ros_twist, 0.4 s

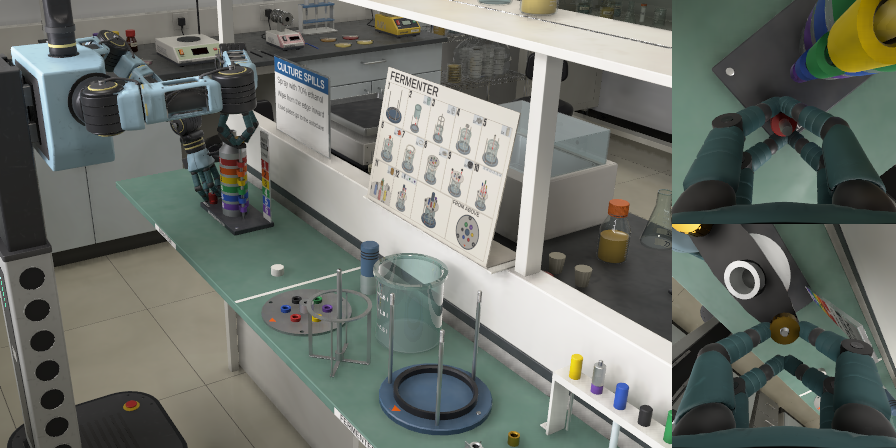R 469 -3 247, 0 -1 -100, 81 -59 0, 19, tips 18 -17 130, 19 18 130, -19 5 126, -19 -5 126. L 451 159 40, 18 -28 -94, -62 -77 11, 0, tips 20 1 129, 19 -7 131, -19 -1 129, -19 7 131. Base. Camera -371 -1920 925, 47 79 -41, 86 -51 0

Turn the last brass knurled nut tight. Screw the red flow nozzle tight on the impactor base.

right_twist: {linear: {x: -0.007, y: 0.007, z: 0.000}, angular: {x: 0.01, y: 0.01, z: -0.51}}
right_gripper: {position: 0.004}
right_thumb: {thumb_x: 0.000, thumb_y: 0.000, thumb_z: 0.000}
right_index: {index_x: 0.000, index_y: 0.000, index_z: 0.000}
right_middle: {middle_x: 0.000, middle_y: 0.000, middle_z: 0.000}
right_ring: {ring_x: 0.000, ring_y: 0.000, ring_z: 0.000}
left_twist: {linear: {x: 0.000, y: 0.000, z: 0.000}, angular: {x: 0.00, y: 0.00, z: 0.00}}
left_gripper: {position: 0.000}
left_thumb: {thumb_x: 0.000, thumb_y: 0.000, thumb_z: 0.000}
left_index: {index_x: 0.000, index_y: 0.000, index_z: 0.000}
left_middle: {middle_x: 0.000, middle_y: 0.000, middle_z: 0.000}
left_ring: {ring_x: 0.000, ring_y: 0.000, ring_z: 0.000}
cmd_vel: {linear: {x: 0.000, y: 0.000}, angular: {z: 0.000}}
